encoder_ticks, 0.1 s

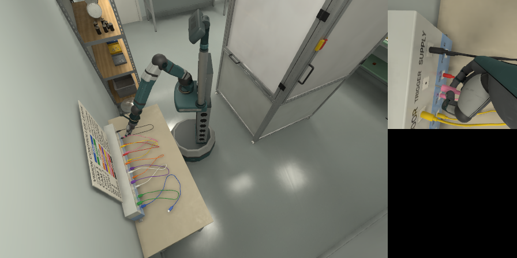R joints -44 32 108 7 143, 500 442 147, 34 84 -41, 19 -49 -85, 1, tips 18 34 106, 19 56 108, 7 45 63. Torso joints 621. Base. Camera 31 1108 1283, -2 -54 -84, -100 3 1
1543,2409,3280,2129,3672,1,18,34,106,19,56,108,7,45,63,621,0,0,2048

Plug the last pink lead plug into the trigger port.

1549,2426,3247,2158,3644,0,19,51,97,22,40,98,7,45,62,621,0,0,2048
